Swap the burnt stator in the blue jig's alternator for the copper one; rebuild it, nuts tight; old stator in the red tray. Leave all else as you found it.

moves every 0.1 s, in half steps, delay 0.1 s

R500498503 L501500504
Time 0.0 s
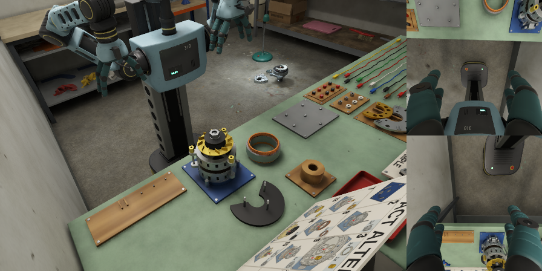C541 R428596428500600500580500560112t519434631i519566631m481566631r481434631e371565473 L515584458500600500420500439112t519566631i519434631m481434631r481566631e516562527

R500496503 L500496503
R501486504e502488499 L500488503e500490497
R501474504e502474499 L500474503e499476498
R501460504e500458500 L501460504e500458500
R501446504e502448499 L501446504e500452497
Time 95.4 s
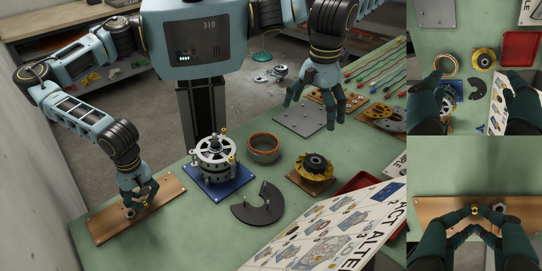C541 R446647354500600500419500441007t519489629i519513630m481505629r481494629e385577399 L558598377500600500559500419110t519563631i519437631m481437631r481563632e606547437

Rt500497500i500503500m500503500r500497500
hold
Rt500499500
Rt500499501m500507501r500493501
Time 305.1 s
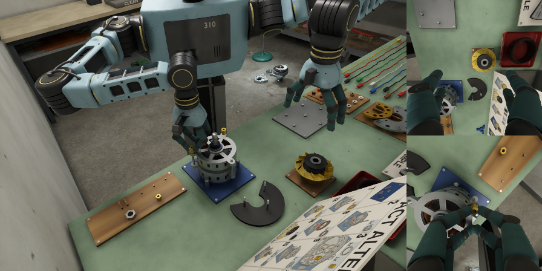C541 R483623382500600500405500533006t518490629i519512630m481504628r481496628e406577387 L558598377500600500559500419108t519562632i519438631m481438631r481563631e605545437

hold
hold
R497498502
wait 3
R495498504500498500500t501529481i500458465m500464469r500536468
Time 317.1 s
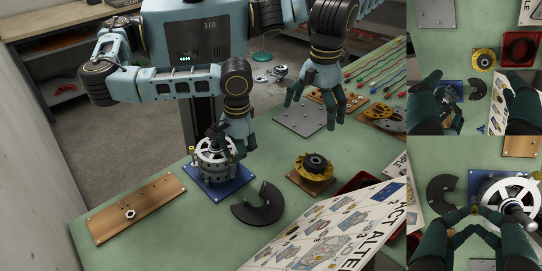C541 R512623368500600500447500585006t518490630i519512631m481505628r481496628e436570382 L558598377500600500559500419108t519562632i519438631m481438631r481563631e605546437

R503498480500638500500t500526483
R499498478497644500500i500459467m500467473r500533472
R494498479497648500500m500467472
R490498480498648501500t500527483i500458466r500534471
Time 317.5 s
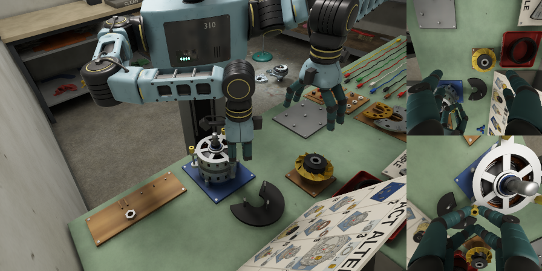C541 R512623365500600500521500598006t518490630i519512631m481505628r481496628e437570383 L558598377500600500559500419108t519562632i519438631m481438631r481563631e605546437

R485498481500648500500t500527482i500458465m500466471r500534470
R482498483500648500500
R480498487500646500500t500524485i500462471m500470476r500531475
R484498492500608500500t500511495i500482491m500486492r500515492
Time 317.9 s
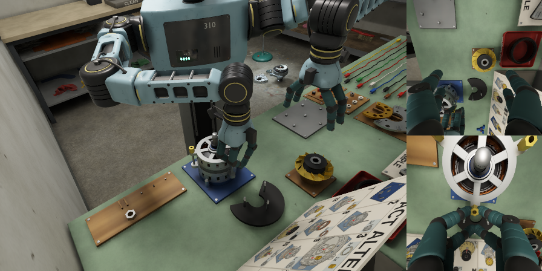C541 R510623362500600500585500552006t518490629i519512631m481505628r481496628e436571382 L558598377500600500559500419108t519562632i519438631m481438631r481563631e605546437

Rt500499500i500501500m500501500r500499500
R494498499498520501500t500498500i500503500m500503500r500497500
R498498501498496501500t500496500i500504500m500504500r500496500
R504498505500456500500t500492500i500507500m500509501r500490501
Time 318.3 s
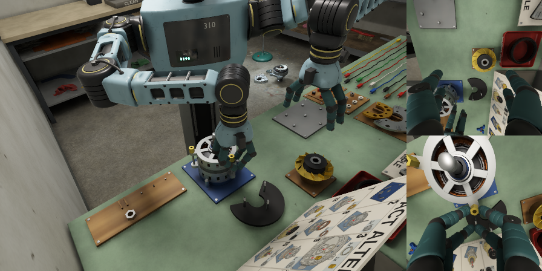C541 R509623362500600500596500529013t518486630i519515631m481508628r481493629e435571382 L558598377500600500559500419108t519562632i519438631m481438631r481563631e605546437

R510498510500414500500t500492501i500507500m500510502r500489502
R514498515500378500500t500495501i500504500m500509502r500490502
R513498517500362500500m500506502r500493501
R511500521500354500500m500504501r500496501
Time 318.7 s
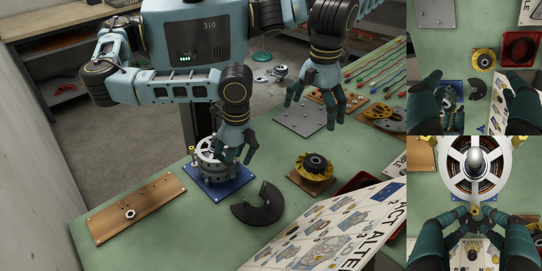C541 R511623363500600500566500575026t518479631i519521631m481518630r481481630e437570382 L558598377500600500559500419108t519562632i519438631m481438631r481563631e605546437

R507500522500352500500t500503500i500498500m500500501r500500501
R504500525500352500500t500505499i500491498m500492498r500508498
R498498524500352500500t500502500i500498500m500498500r500502500
R494498525500352500500t500504500i500496500m500496500r500504500
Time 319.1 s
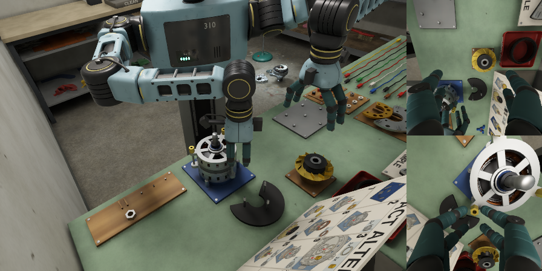C541 R512623366500600500492500600018t518482630i519516630m481516630r481484630e437570383 L558598377500600500559500419108t519562632i519438631m481438631r481563631e605546437

R488498524502356499500i500497501m500497501r500503501
R489498519502392499500t500504501
R493498510500440500500t500504500i500496500m500496500r500504500
R496500505500480500500t500503499i500495498m500495498r500505498
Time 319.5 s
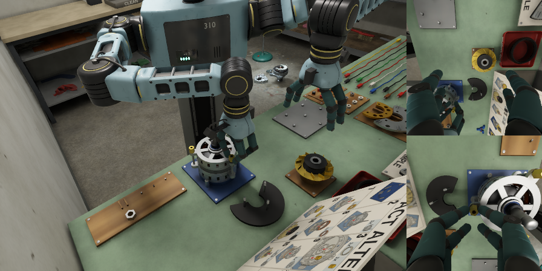C541 R511623369500600500434500575012t518486631i519514631m481513631r481487631e436570382 L558598377500600500559500419108t519562632i519438631m481438631r481563631e605546437

R498500501500504500500t500518491i500473485m500473485r500527485
R502500496500542500500t500530480i500457466m500459467r500541467
R504498489499586498500t500533476i500454457m500460461r500540461
R505498484499622498500t500533476i500454456m500461461r500539461
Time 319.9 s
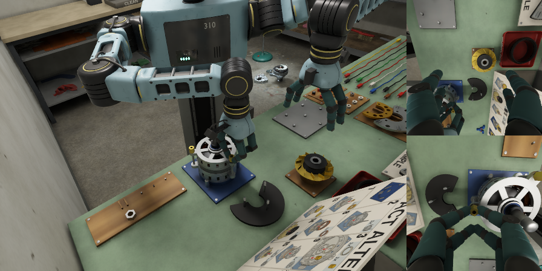C541 R512623369500600500447500585006t518489629i519511630m481504628r481495628e436570382 L558598377500600500559500419108t519562632i519438631m481438631r481563631e605546437

R503496480499640498500t500533476i500453454m500460459r500540459
R499496478500644500500
R496496478500646500500i500453453
R491498479500648500500
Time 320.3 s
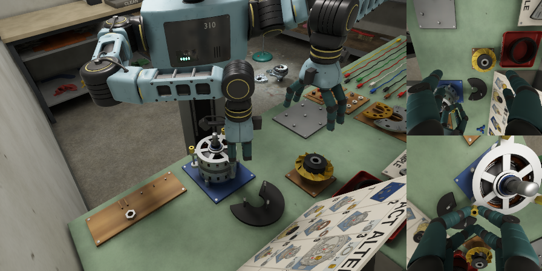C541 R512623365500600500521500598006t518489629i519511630m481504628r481496628e437570383 L558598377500600500559500419108t519562632i519438631m481438631r481563631e605546437

R485498481498648501500e496510501
R482498483498648501500
R479498486498646501500
R483496491500612500500
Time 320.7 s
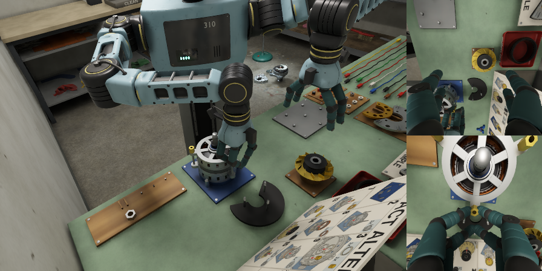C541 R510623362500600500585500552006t518489629i519511630m481504628r481496628e436572382 L558598377500600500559500419108t519562632i519438631m481438631r481563631e605545437

R488496494500568500500
hold
hold
hold
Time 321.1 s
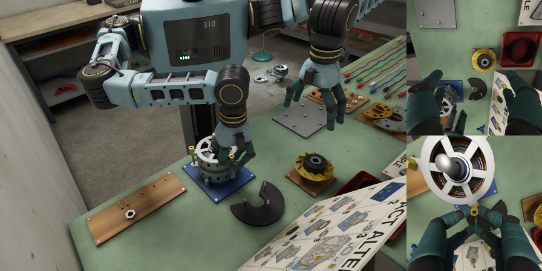C541 R509623362500600500597500525006t518489629i519511630m481504628r481496628e435572382 L558598377500600500559500419108t519562632i519438631m481438631r481563631e605545437

hold
R497496500500496500500t500529481i500456462m500463467r500537467
R498494501500492500500t500513494i500478488m500482489r500518489
R500494500500488500500t500499500i500501500m500501500r500499500
R501494502498478501500t500497500i500503500m500503500r500497500
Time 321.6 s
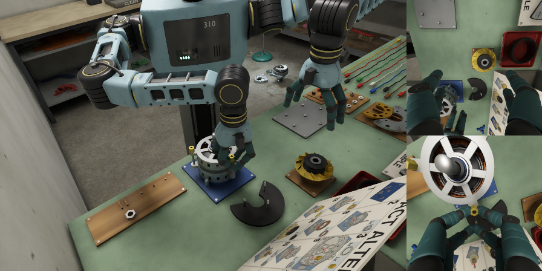C541 R509623362500600500597500526007t518489629i519512630m481505628r481495628e435572382 L558598377500600500559500419108t519562632i519438631m481438631r481563631e605545437

R506496505498444501500t500496500i500504500m500504500r500496500
R510498510500404500500t500492500i500507500m500510501r500491501
R514500515500374500500t500494501m500511502r500489502
R513500520500360500500m500510502r500490502
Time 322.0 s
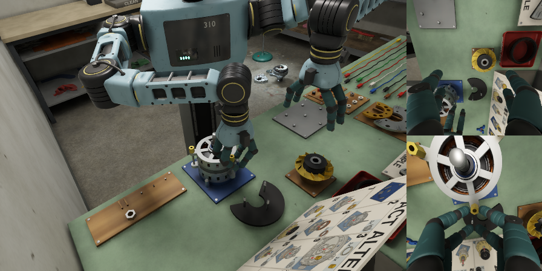C541 R510622362500600500583500556020t518482630i519518631m481512629r481488629e437571382 L558598377500600500559500419108t519562632i519438631m481438631r481563631e605545437

R510500523500354500500
R505498524500352500500t500499501r500497501
R501498524500352500500t500506498i500488496m500489497r500511497
R497498525500352500500t500503501i500496501m500497501r500503501
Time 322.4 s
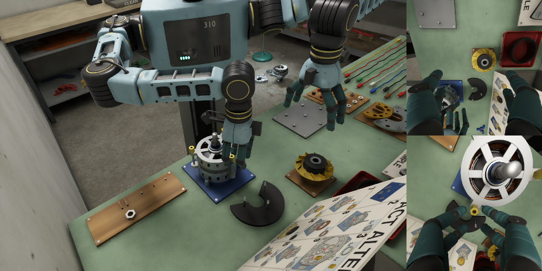C541 R512623365500600500518500598025t518480631i519520631m481519630r481481630e437571383 L558598377500600500559500419108t519562632i519438631m481438631r481563631e605545437

R494498525500352500500t500503501i500497501m500498501r500502501
R490498523500360500500t500502501i500504502m500499502r500501502
R491498514500402500500t500505500m500497501r500503501
R493500508500448500500t500505500m500496500r500504500
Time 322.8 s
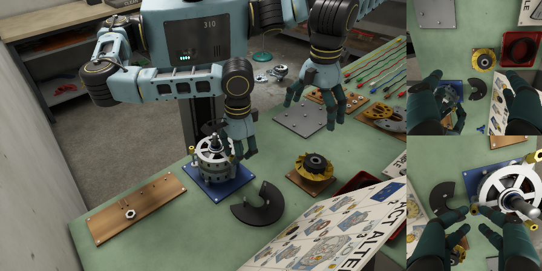C541 R512622369500600500443500582016t518484631i519517631m481514631r481486631e436570382 L558598377500600500559500419108t519562632i519438631m481438631r481563631e605545437

R498500504500486500500t500505500m500496500r500504500
R498500501500510500500t500512494i500479491m500481491r500519491
R502498496500552500500t500524486i500461477m500465476r500535476
R503498490500594500500t500529479i500457466m500462466r500538466
